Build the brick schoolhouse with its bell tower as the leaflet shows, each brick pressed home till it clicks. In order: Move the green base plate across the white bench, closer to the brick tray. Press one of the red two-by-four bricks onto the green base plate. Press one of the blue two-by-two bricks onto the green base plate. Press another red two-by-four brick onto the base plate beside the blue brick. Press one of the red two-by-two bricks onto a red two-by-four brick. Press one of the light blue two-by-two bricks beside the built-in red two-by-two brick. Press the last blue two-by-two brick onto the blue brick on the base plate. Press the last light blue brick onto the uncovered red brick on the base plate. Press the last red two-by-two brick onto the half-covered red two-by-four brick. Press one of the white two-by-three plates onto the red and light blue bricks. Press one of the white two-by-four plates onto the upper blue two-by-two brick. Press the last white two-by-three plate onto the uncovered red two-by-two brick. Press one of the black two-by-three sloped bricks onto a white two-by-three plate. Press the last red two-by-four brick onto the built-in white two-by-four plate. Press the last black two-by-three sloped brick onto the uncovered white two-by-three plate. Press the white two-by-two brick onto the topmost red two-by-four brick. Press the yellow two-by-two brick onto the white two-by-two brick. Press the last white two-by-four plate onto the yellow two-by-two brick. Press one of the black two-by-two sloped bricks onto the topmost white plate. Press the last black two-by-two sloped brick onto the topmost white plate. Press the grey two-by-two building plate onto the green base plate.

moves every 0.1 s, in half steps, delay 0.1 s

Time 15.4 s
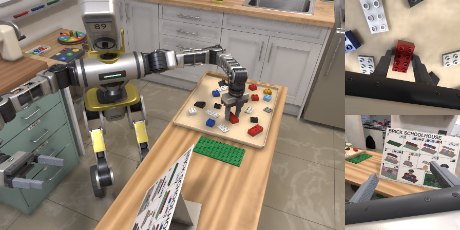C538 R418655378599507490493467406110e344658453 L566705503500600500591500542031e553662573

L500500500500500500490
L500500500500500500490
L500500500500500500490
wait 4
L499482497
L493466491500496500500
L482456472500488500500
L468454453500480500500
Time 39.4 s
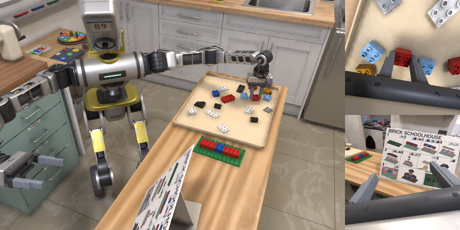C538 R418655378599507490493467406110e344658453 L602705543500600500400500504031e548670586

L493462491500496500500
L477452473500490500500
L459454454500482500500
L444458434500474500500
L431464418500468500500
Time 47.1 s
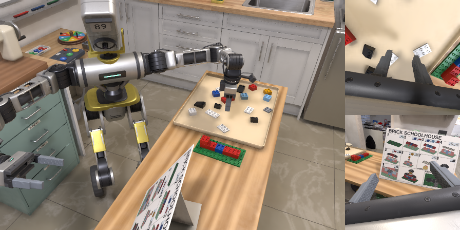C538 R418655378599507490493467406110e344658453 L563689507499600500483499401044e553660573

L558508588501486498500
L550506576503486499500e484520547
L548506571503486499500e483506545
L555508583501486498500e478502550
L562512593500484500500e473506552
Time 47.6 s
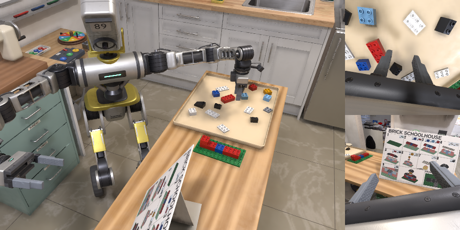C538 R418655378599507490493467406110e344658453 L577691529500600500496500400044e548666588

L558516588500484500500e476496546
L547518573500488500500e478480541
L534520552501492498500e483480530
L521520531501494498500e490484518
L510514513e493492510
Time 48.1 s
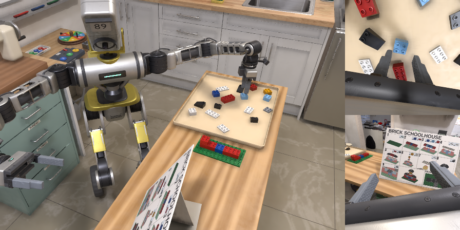C538 R418654378599507490493467406110e344658453 L589695546500600500506500400044e542663597

L503504503
L500500500
hold
L500504500
L501514498500502500500
Re499500502 L501528498500504500500e495486507
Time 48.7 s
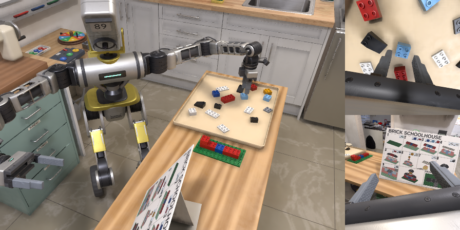C538 R418655378599507490493467406110e344658453 L589697547500600500507500400044e542663598

L501536498
L500534500
L500524500
L500514500
L500508500
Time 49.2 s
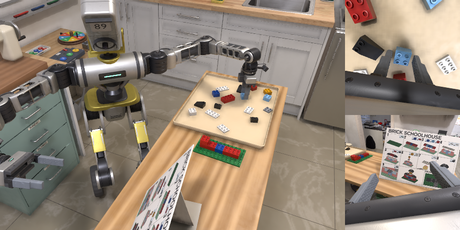C538 R418655378599507490493467406110e344658453 L589704546500600500505500400044e541661599

hold
hold
L500498500500500500460
L500498500500500500460
L500500500500500500465
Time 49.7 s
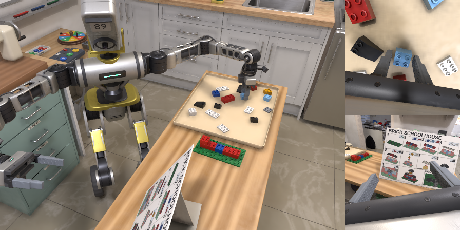C538 R418655378599507490493467406110e344658453 L589705546500600500505500400031e541661599

hold
hold
hold
L499486497
L494472489500502500500
L483470469500506500500
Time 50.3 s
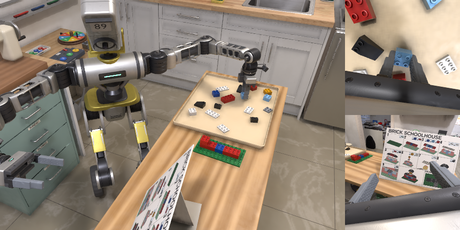C538 R418655378599507490493467406110e344658453 L589702546500600500505500400031e541660599

L474474445500510500500
L460476421500512500500
L450476404500514500500
L446478394500516500500
L443480390502518501500
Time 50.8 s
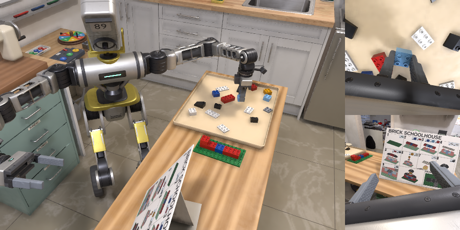C538 R418655378599507490493467406110e344658453 L578695524501600500493500400031e548660587

L442482388500518500500
L442482388499518502500
L444484388499518502500
L444484388500516500500
L442486388498516499500e506494396
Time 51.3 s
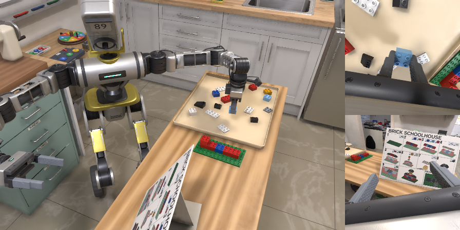C538 R418655378599507490493467406110e344658453 L562691494500600501476501403031e555661561

L442488388498518499500e499488393
L441490389500518500500
L441496391500518500500e482486396
L445502400498516499500e477480412
L452508414498514499500
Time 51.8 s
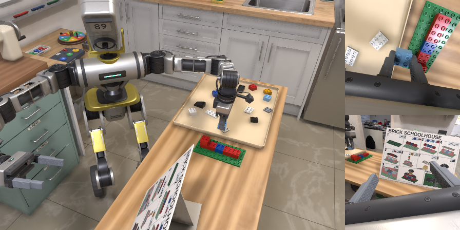C538 R418655378599507490493467406110e344658453 L546689465500600501461501408031e552657532

L465520439497510501500
L477532464500506500500
L487536485
L490536498
L497522503
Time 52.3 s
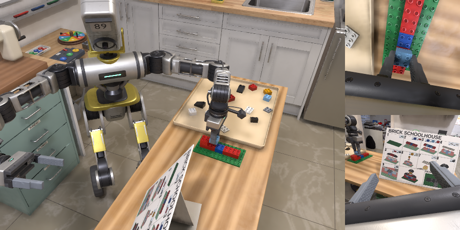C538 R418655378599507490493467406110e344658453 L540696455501600500456501410031e549659525

hold
L500500500
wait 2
L497502501499500502500
L497502503
L497502503
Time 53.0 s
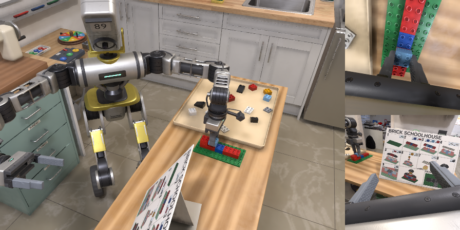C538 R418655378599507490493467406110e344658453 L539698456500600500456500410031e550659525

L497502501
L500506500
L500508500
L500514500
L500520500
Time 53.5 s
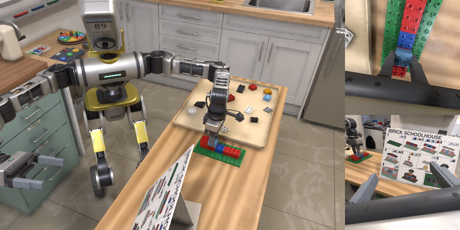C538 R418654378599507490493467406110e344658453 L539699456500600500456500410031e550660526

L500522500500500500500
hold
L500510500
L500504500
L500502500
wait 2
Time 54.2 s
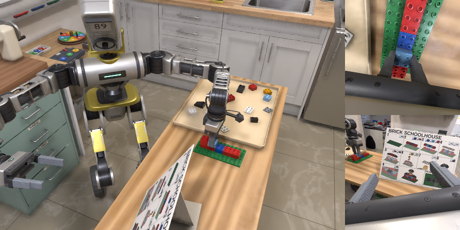C538 R418655378599507490493467406110e344658453 L539699456500600499456499410031e550660526

L500502500500500500514
L500502500500500500513
hold
hold
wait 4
L500488500
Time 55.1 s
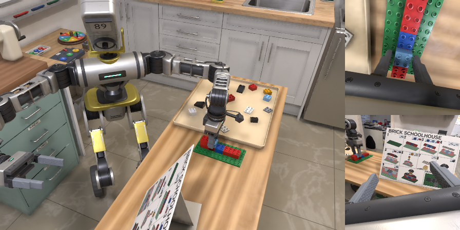C538 R418655378599507490493467406110e344658453 L539700456500600499456500410044e550660526

L500468500
L503456508500498500500
L509458519500496500500
L518466543500492500500
L527474573500486500500
